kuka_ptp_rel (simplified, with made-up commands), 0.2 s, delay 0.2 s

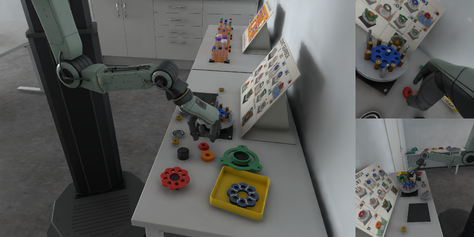R joints -54 2 100 7 -66 -11, 348 436 44, 0 0 -100, 44 90 0, 22, tips 19 27 148, 20 85 150, 8 53 90, -13 48 80. Torso joints 730. Base. Camera 1046 167 603, -81 20 -54, 25 97 -2

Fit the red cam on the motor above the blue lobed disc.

PTP_REL {A1 0.04, A2 0.02, A3 -1.48, A4 0.12, A5 1.44, A6 -0.24}
GRIP(22.4)
